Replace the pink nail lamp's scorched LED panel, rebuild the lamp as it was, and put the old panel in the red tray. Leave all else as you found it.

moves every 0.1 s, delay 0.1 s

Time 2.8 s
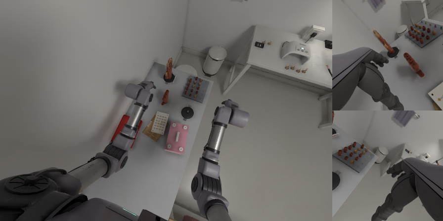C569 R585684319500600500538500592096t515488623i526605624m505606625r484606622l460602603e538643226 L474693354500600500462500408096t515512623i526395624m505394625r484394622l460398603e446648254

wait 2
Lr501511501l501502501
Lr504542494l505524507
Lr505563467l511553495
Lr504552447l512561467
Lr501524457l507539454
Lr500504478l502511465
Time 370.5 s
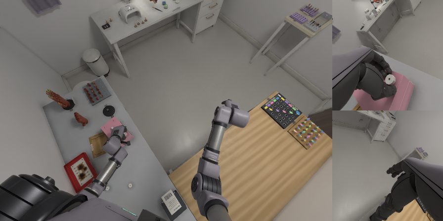C569 R584685321500600500537500593096t515488623i526605624m505606625r484606622l460602603e538644227 L428731295500600499523499403032t515477624i523430625m505430625r489460566l473462559e415645201

L500500501500446501500
L500500501500447501500
L500499501500446501500
L500499500500447501500
L500500499499447501500
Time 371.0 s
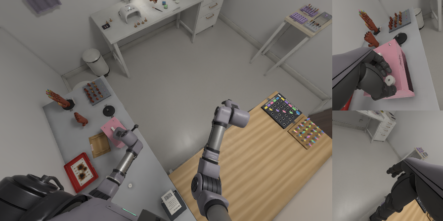C569 R585685321500600500537500593096t515488623i526605624m505606625r484606622l460602603e538644227 L428730296501600500593499464032t515477624i523430625m505430625r489460566l473462559e433651211

L500500499499447500500
L500499500499448500500
L499499500499453501500
L500499500498461501500
L500499500498475500500
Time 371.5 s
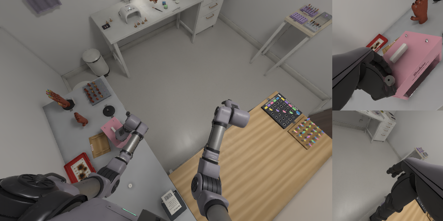C569 R585685321500600500537500593096t515488623i526605624m505606625r484606622l460602603e538644227 L428730295500600501586499552032t515477624i523430625m505430625r489460566l473462559e439653231

hold
hold
hold
hold
L500500500
Lt500498500i500502500m500502500
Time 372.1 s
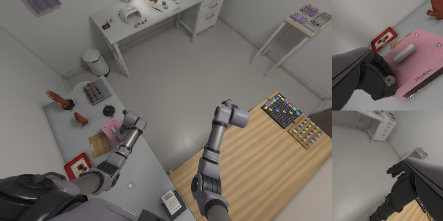C569 R585685321500600500537500593096t515488623i526605624m505606625r484606622l460602603e538644227 L428730295500600500577500564032t515477624i523430625m505430625r489460566l473462559e438653237

Lt500495500i500505500m500504500
Lm500504500
Lt500496500i500505500m500504500
Lt500496500i500505500m500504500
Lt500501500i500505500m500504500
Li500505500m500504500
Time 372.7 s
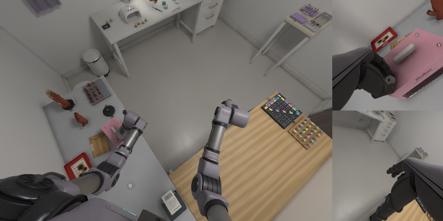C569 R585685321500600500537500593096t515488623i526605624m505606625r484606622l460602603e538644227 L428730295501600500577500564021t515472624i522436625m505436625r489460566l473462559e438653237

Li500501500m500504500
Li500499500m500505500
Lt500498500i500502500m500501500
Lt500493499i500505499m500502499r500500499l500500499
Lt501491498i499506498m500502498r500500497l500500497
L500500500500505500500t501490498m500504498
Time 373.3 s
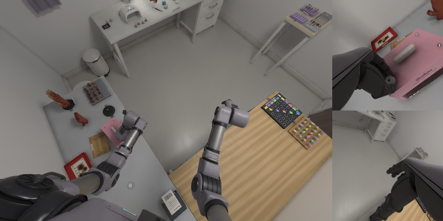C569 R585685321500600500537500593096t515488623i526605624m505606625r484606622l460602603e538644227 L428730295500600500577500564018t515473624i522439626m505440625r489460566l473462559e438653237

L500500500500518500500i500506498r500500497
L500500500501531500500r500500497l500500498
L500500500501543500500t500491497m500505498l500500498
L500500500501550500500t500489497i499507498r500500497l500500498
L501500500501552501500t500488497m500506498r500499497l500499498
